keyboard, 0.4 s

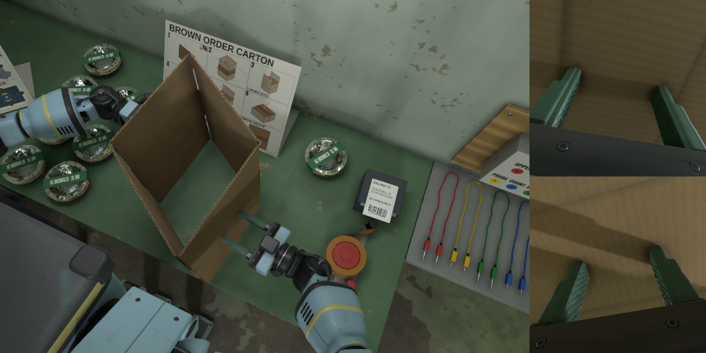R -74 844 246, -85 -1 53, -53 -1 -85, 60. L -258 845 486, 85 1 -52, 1 -100 -2, 71. Base. Camera 1054, 0 91 41, 100 0 0

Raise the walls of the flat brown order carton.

R> a2 f3 s2 e16 L> d3 f4 w3 e16 x1
